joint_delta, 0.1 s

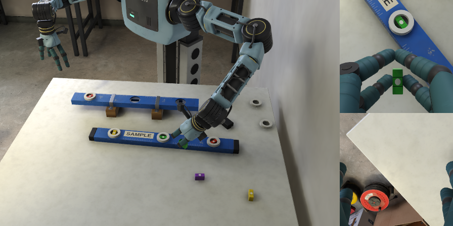R joints 56 57 -55 117 -104 103 140, 422 -229 158, 0 0 -100, -6 100 0, 112, tips 19 -66 131, 19 66 131, -19 66 131, -19 -66 131. L joints 59 98 -85 94 129 -70 -18, 339 437 91, 2 -56 -83, -100 -2 -1, 0, tips 18 5 131, 19 -8 131, -19 -11 131, -19 15 131. Torso joints 638. Base. Camera 991 1037 929, -55 -55 -63, -71 71 0

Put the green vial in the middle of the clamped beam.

L509423534516423382410500t500497499i500503499m500507497r500493498
